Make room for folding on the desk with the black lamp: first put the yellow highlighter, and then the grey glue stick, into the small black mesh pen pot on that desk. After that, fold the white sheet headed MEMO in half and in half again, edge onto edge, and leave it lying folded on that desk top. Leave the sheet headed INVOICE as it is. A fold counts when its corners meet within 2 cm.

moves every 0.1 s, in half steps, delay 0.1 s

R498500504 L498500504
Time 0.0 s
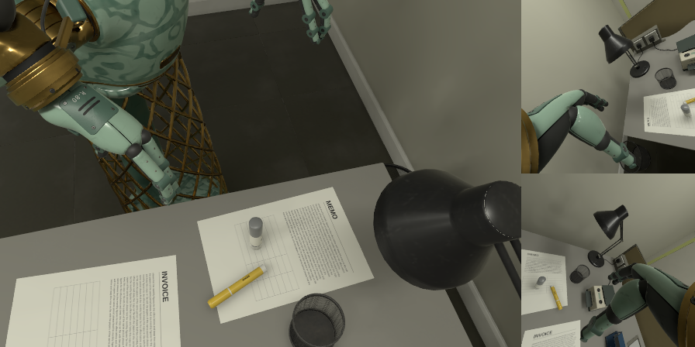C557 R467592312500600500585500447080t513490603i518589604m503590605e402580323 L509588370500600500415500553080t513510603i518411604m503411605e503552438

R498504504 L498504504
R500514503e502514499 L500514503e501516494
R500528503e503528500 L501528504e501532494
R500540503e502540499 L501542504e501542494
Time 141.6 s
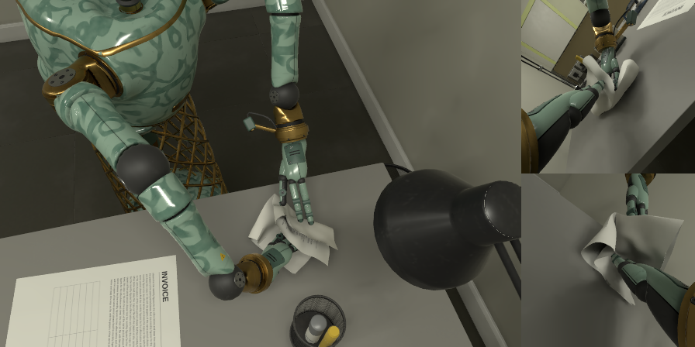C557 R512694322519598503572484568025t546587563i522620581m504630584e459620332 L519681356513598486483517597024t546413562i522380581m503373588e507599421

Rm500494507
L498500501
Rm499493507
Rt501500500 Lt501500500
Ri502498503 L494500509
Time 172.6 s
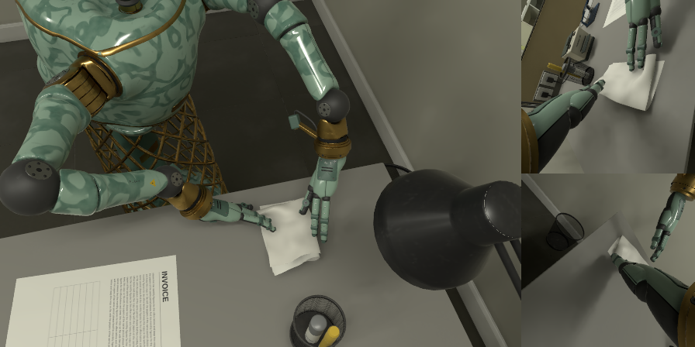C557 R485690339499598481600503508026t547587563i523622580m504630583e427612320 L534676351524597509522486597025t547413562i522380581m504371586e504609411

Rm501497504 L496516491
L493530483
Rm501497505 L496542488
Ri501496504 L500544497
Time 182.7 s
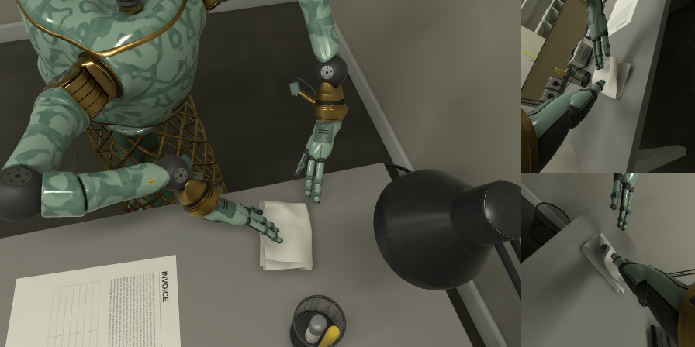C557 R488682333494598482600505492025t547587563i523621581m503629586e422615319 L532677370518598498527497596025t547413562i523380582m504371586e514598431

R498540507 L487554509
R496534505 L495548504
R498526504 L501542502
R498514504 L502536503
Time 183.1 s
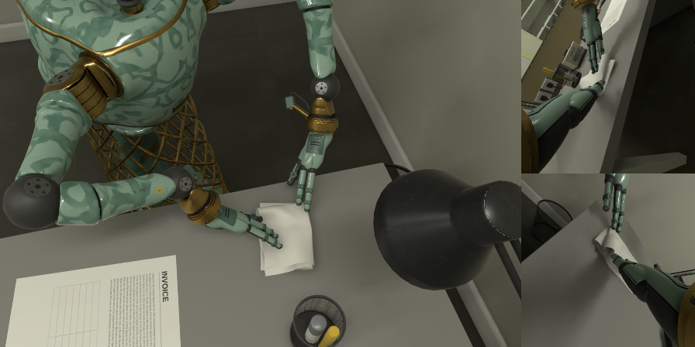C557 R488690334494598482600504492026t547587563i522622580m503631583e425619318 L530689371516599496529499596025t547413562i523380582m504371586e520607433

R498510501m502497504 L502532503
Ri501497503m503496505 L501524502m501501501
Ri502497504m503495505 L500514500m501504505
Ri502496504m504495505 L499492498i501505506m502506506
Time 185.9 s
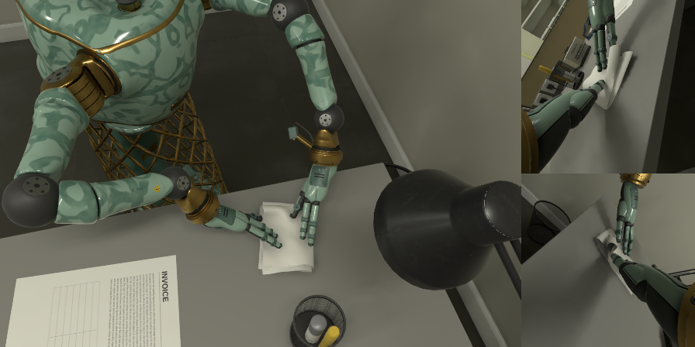C557 R488690334497598482600501491025t547587563i522620582m503629586e425620318 L531692354515599492529503596027t547413562i521377578m503368582e515619419

L499470498i502503502m501504506
L498458484i502502500
Ri499497503 L496458471i501501500m500501500
Rm505492507 L496482464i500499498m500500499
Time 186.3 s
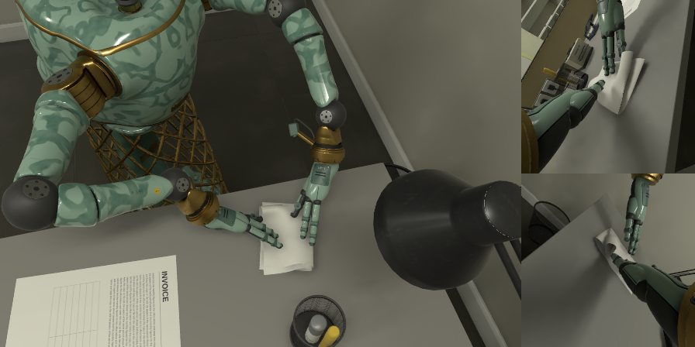C557 R488690334498598482600501492025t547587563i523620582m504629585e424620318 L531685351516599495529500596024t547413562i523381583m504372587e513615417

L497510465m500500499
L501532477i499499499m500501500
Rm505492508 L504540495500500500500
L502538503m500497496
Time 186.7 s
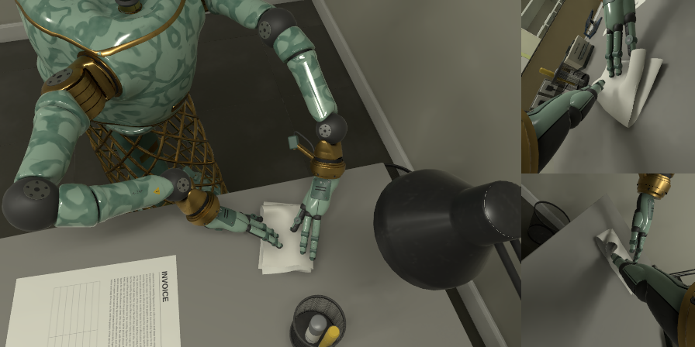C557 R488690334498598482600501492025t547587563i523620581m504629585e425620318 L530688344516599496529500596022t547413562i523380581m504375591e509621411

Rm505492508 L501532504m500497496
L501526504m499500500
L501516504m499502501
L500488503i500503504m499503502
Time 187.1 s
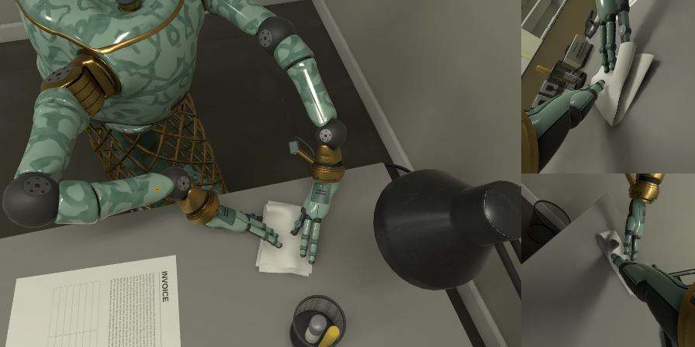C557 R488690334497598482600502491025t547587563i522620582m503629585e425620318 L531692344515598492529503596027t547413562i522377578m504368582e509627411

L500460507i500503505m499503503
Ri499498503 L509436523i500503504m500501500
Rm505491509 L521426542i500501501
L530426558i500500499m500501500
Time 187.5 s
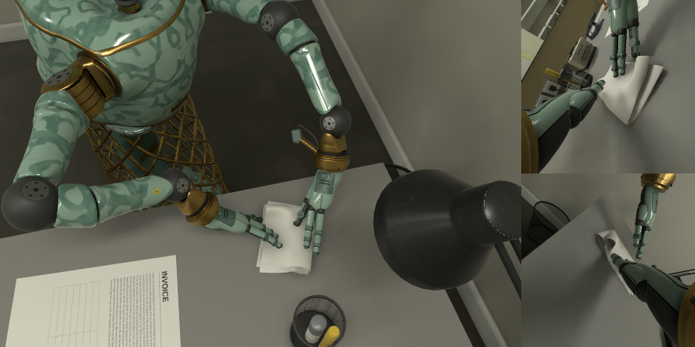C557 R488690334498598482600501492025t547587563i523621582m505629585e424620318 L532682347516599495529500596023t547413562i522381583m503373588e510619413

Rm504491509 L533432565
L527448557i500499499m500497496
Ri499498502m504491509 L518466539m500496495
Ri499498501 L510482520
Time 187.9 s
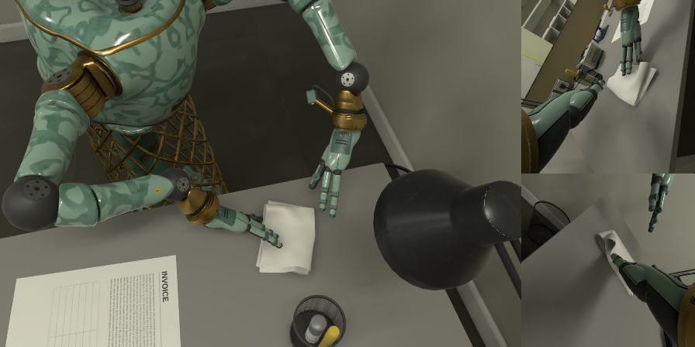C557 R488690334497598482600501492025t547587563i522620582m504629585e425620318 L539669359516599495529500596023t547413562i522380581m503375590e514605424

Ri500498501
Ri500498501
Lm500501500
R497508502 Lm500497496
R497492502
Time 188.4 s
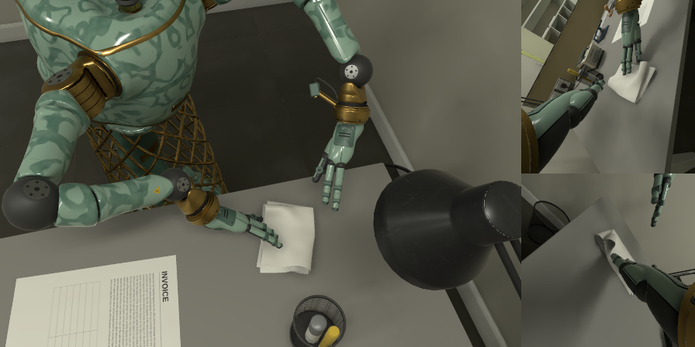C557 R488690334497598482600501492025t547587563i522620582m504629585e424620318 L540667360516599496529499596023t547413562i522380581m503374590e514603425

R497476502i501499501 Lm500496495
R497464502i501501499m502493507
R495456504i501502499m500497503 Lm500501500
R491454501m497505495 L496498505m500497497
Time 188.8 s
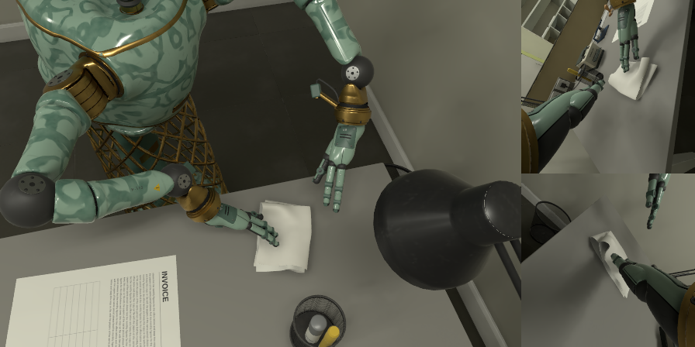C557 R488686334495598482600504492020t547587563i522619582m508621593e423617318 L540668360516599496529499596023t547413562i522380581m503374589e514603425

R486456495501496502500m496506494
R471452481498492501500m497507493
R458448469498488501500 Lm500500499
R446446463500484500500 Lm500500499
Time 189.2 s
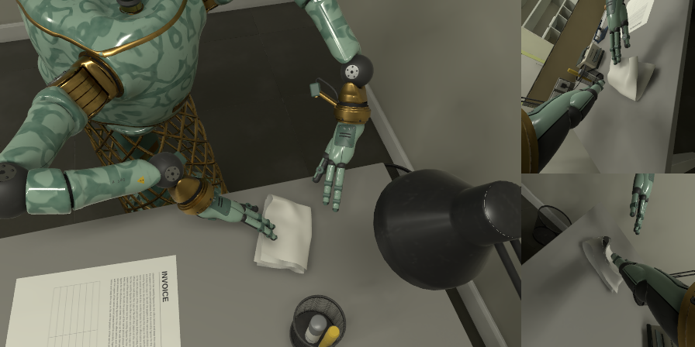C557 R485675331494598482600505495024t547587563i523621581m504626588e415613319 L540667360516599496529500596024t547413562i522380581m503372587e514603426

R443446463500482500500
R454458471500484500500 Lm500501500
R469472481500490503500 Lm500497496
R484486492500496503500
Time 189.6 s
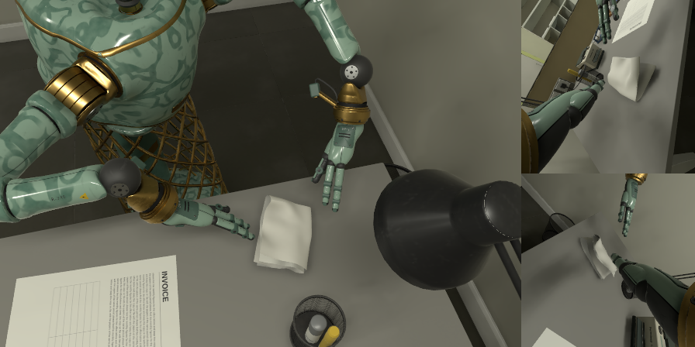C557 R474664324498598482600504507025t547587563i523621581m504628586e398624322 L540667360516599496529499596023t547413562i522380581m503375590e514603426

hold
R498500501
hold
hold
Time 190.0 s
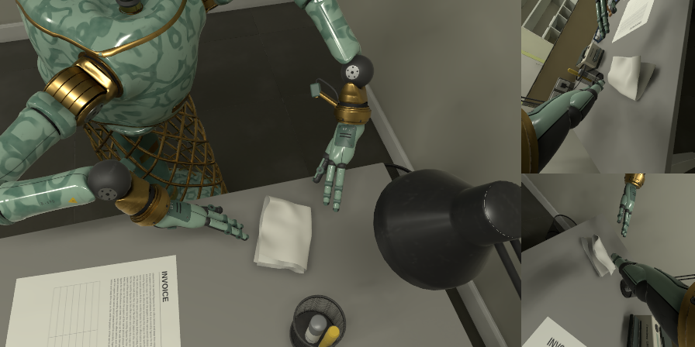C557 R472663322497598482599505509025t547587563i523621581m504628586e397626323 L540668360516599496529500596023t547413562i522380581m503374589e514603426

Lm500501500
Lm500497496
Lm500497496
L496504508500504500500
L492512516500514500500
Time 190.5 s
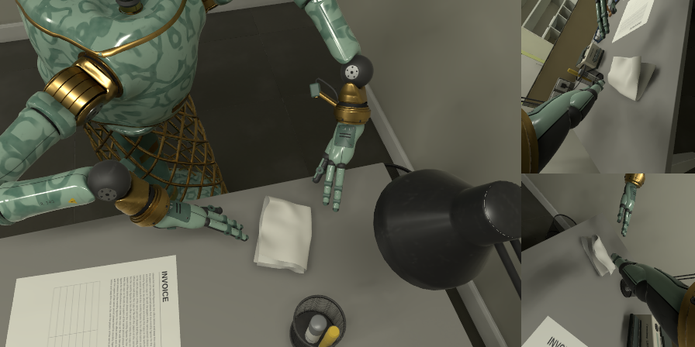C557 R472663322497598482599505509025t547587563i523621581m504628586e397626323 L540667360516599496529499596023t547413562i522380581m503374590e514603426

L486520525500522500500
L482526530498528501500
L484534529500526500500
L490544520500516500500
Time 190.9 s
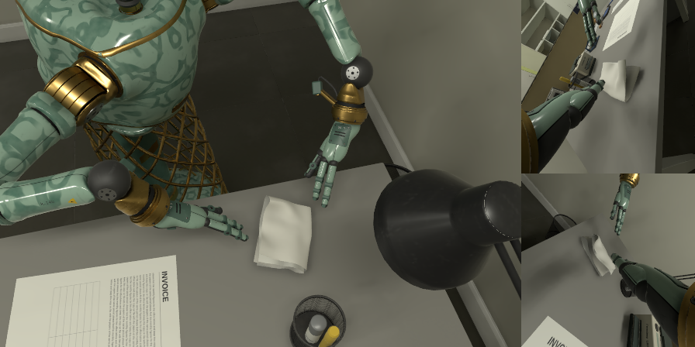C557 R472663322497598482599505509025t547587563i523621581m504628586e397626323 L538671364515599493543500590023t547413562i522380581m503374589e517605429

L495550511500508500500
L498552504
L500550503
L500550503
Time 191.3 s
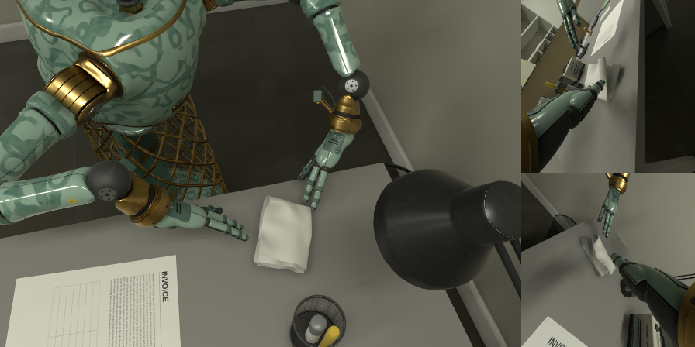C557 R472663322497598482599505509025t547587563i523621581m504628586e396626323 L537682366514599492550500586023t547413562i522380581m503374589e520612429

L500544503
L498536504
R509504506498502501500 L499524506m501499499
R531510512498506501500 L498518504m501501501
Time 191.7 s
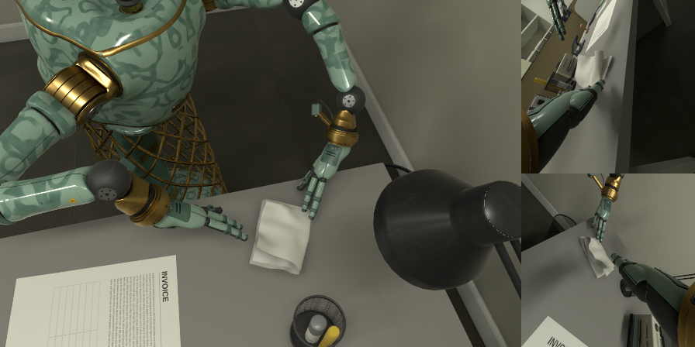C557 R472662322497598482599505509025t547587563i523621581m504628586e396626323 L537691366514599491550501587025t547413562i522378580m502370585e521618429

R556518516500510500500e562438487 Lm502501501
R574524523500514500500e592432490 Li502503504m503502502
R583528529498516501500e611440496 L500510503i502504505m503501501
R587528531500516500500 Li502505506m503503503
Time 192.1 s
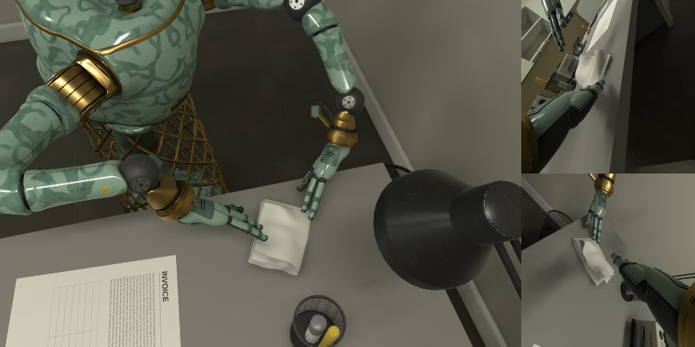C557 R483666325494598481600506502025t547587563i523621582m504628586e409613320 L537692366513599489550503587027t547413562i521377578m502368582e522620429

R576530526500514500500 Li502506506m503502502
R554536520499510498500 Li502506507m503503502
R531544512 Li501507508m503503502
R512550506 Li501507508m502503502
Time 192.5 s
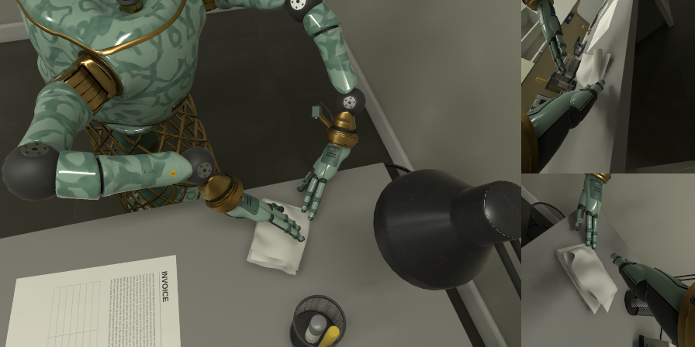C557 R498673331491598481599508491025t547587563i523621582m504628586e431607322 L537692366513599489550503587027t547413562i523377578m503368582e522620429

R501554502 Li501508509m502503501
R500554500 Li501508509m503502500
R501548502 Li501509509
R500540503 Li501509510m502504503
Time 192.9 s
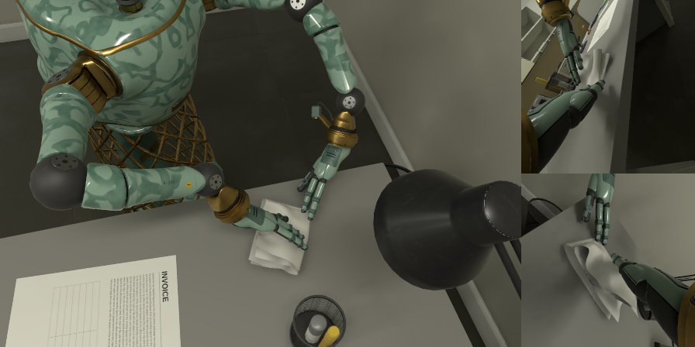C557 R500685331492598482599507491025t547587563i523621582m504628586e436613321 L537692366513599489550503587027t547413562i523377578m504369581e522620429

R498526501 L498496504i501510511m501502501
R498514501m500499501 L499472506m501501502
Rm500497503 L497460490i501509509m500502504
Ri500497503m500496504 L492464459i500502501m499498500
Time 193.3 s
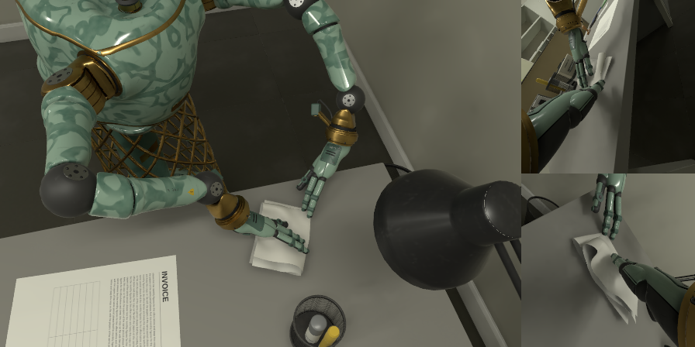C557 R500690331494598481600505491027t547587563i522623579m504632582e438617321 L536689366513599491550501587023t547413562i523384586m505371582e521618429

R496506501i501496504m500496505 L490488453i499495495m498500502
Ri501496504m501495506 L494522472i499493493m499501502
Ri501495505 L500540490m499502502
Rm500494507 L500538500i500497497
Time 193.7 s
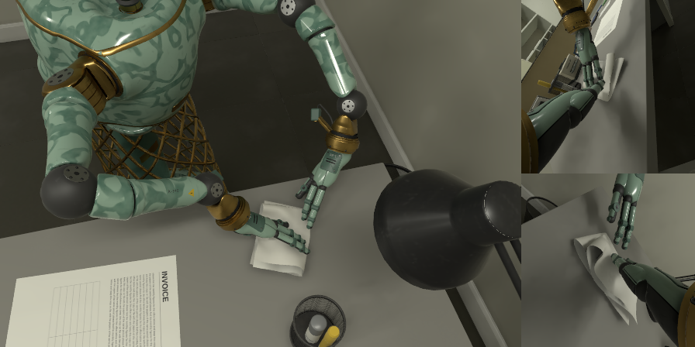C557 R501690331494598481600504491027t547587563i522622579m504631582e437617320 L535687359514599492550500587024t547413562i523382584m504370585e518619422

R495492504i501495506m500494507 L500526503
R497470502m501494507
R495458486501500504500i502497504 Li500503504m500503505
R490464460i500501499m501501499 Li500505505m501505506
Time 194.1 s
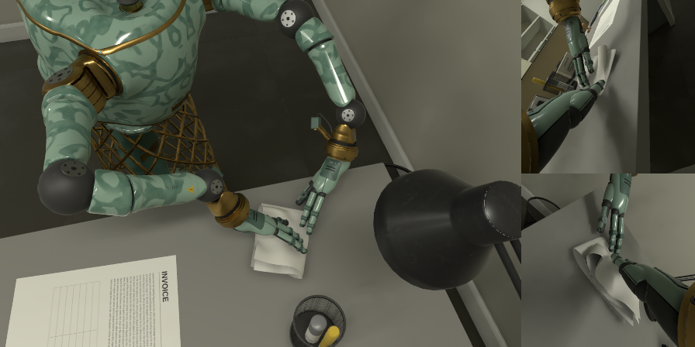C557 R500687331493598481599505491022t547587563i522618584m503626588e437615321 L536692358513599490550502586028t547413562i522376577m503368581e518624421

R490490455i500503497m500503497 Li501505506m501506508
R496522474m500503496 L496508505i501506507m501507508
R500540490 Li501506507m501507508
R502540499m500501499 Li501507508m501508509
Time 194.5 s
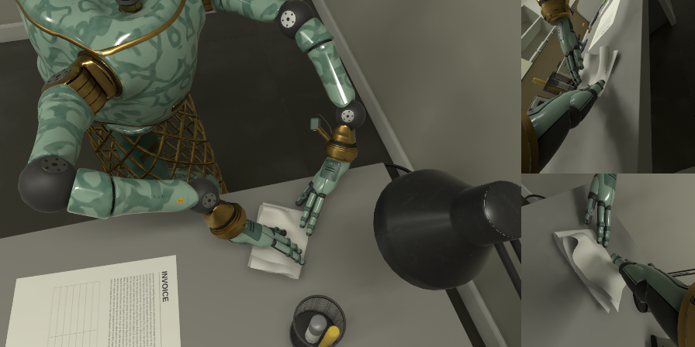C557 R499685324492598482599506491024t547587563i523620582m504628587e433613320 L535692357513599489550503587028t547413562i522377578m503368582e518624422

R500528503 Li502507508m501508509
Li502508509m501508510
Lm502508509
R500508500i501497504m501497504 Lm502509509
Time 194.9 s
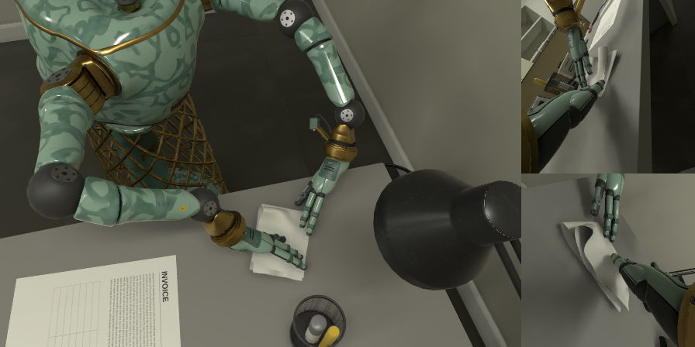C557 R499690323494598482599505491027t547587563i522623579m503631582e434616320 L535691358513599489550503587026t547413562i522378579m503369583e518624421

Rm501496505 L501512504i502508508m502509509
Ri501496505
Rm501495506 Li502508508m502509510
R498500501i501496505m501494506 L500506507i502508508
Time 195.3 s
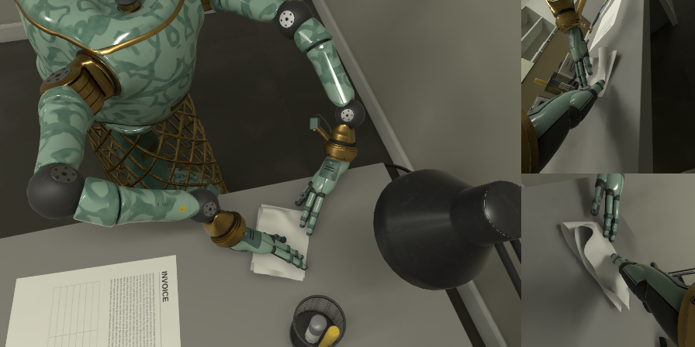C557 R499690323494598482600504491027t547587563i522623579m504631583e434616320 L535691357513599489550503587025t547413562i522379580m503370584e518625421

R497482502i501495505m501494507 L500486507m503510510
R497462502e492480503 L500466507i502507508
R496450505m499498502 L500452507
R486446508i499501499m499502498 L501442509i500500501m499497497
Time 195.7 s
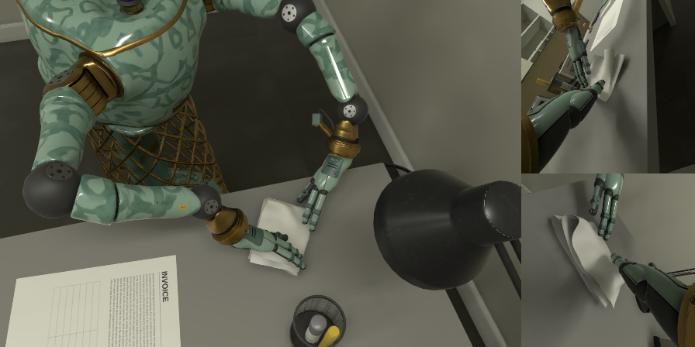C557 R500685322492598482599506491022t547587563i523618584m505626589e433614320 L536687358513599491550501587018t547413562i524385588m506379593e518621422

R471446508i499503497m499503496 L511438515i499495495m498493493
R453448510 L527438520i498494493m498493493
R431450511 L546436526i499494493m499495495
R416454514 L552440527i499497496
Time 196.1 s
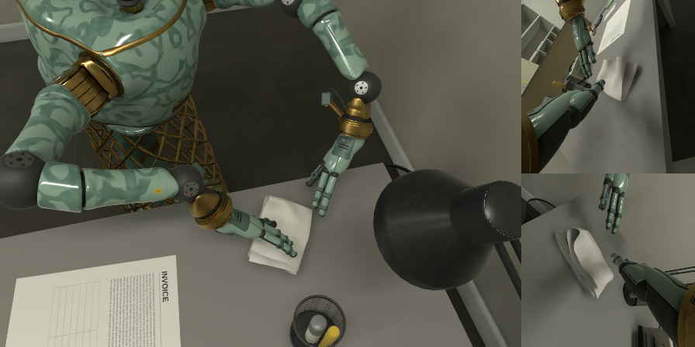C557 R492673324492598482599506491024t547587563i522620582m504628586e424609320 L541673360514599492550500586023t547413562i523382585m504373587e517613424

R413454514 L541454522i500501500m500499499
R423460514 L523470518i500501500
R444472511 L507486510i500501500
R466484508 L499498506i500496495
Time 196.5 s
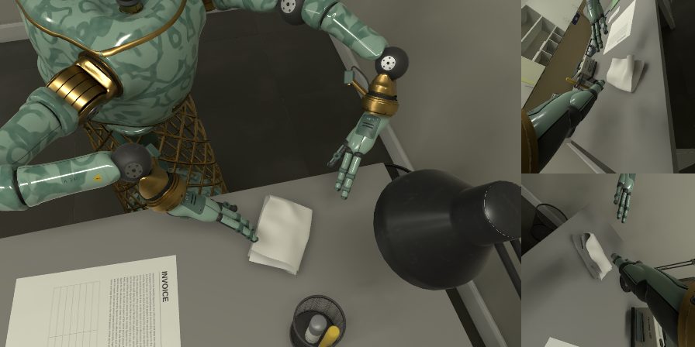C557 R475664327493598482599505491024t547587563i522620581m504628586e403616321 L549664363514599492550500586023t547413562i522383586m504371586e518617423

R484492505
hold
R498500501
hold
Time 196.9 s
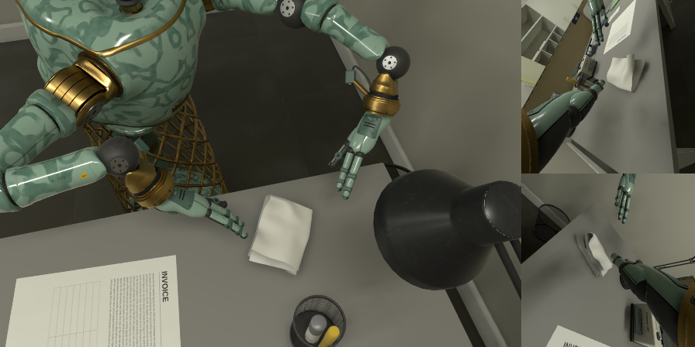C557 R472662327492598482599506491024t547587563i522620581m504628586e399620322 L550664363514599492550500587023t547413562i522382584m504371586e517618422

Li500501500
Li501498497
hold
R497498502
Li500497496
hold
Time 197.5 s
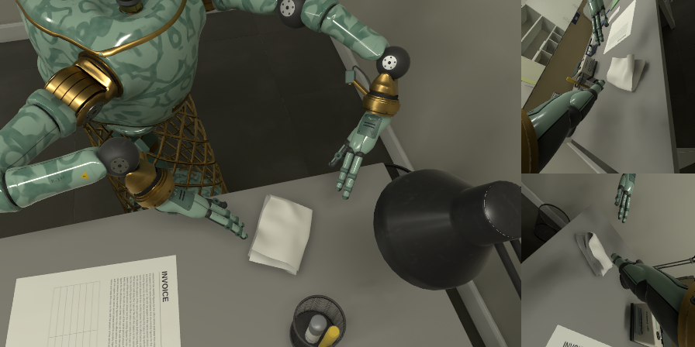C557 R472662327492598482599507491024t547587563i522620581m504628586e399620322 L550664363514599492550500587023t547413562i522382585m504371586e517618422

R498500501
hold
hold
hold
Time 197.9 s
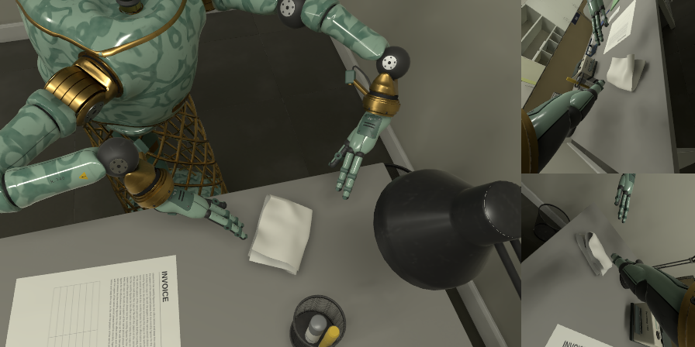C557 R472662327492598482599507491024t547587563i522620581m504628586e399620322 L550664363514599492550500587023t547413562i522382585m504371586e517618422

hold
hold
hold
hold
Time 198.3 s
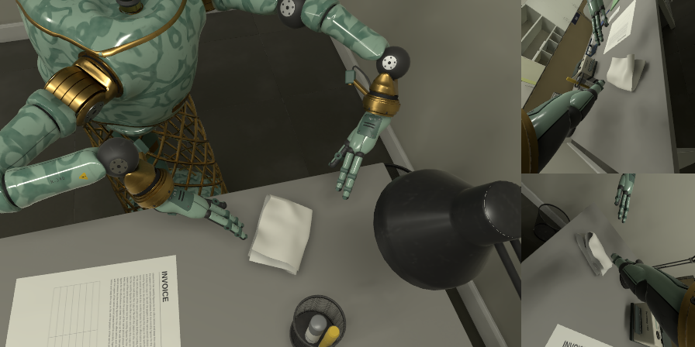C557 R472662327492598482599507491024t547587563i522620581m504628586e399620322 L550664363514599492550500587023t547413562i522382585m504371586e517618422

done
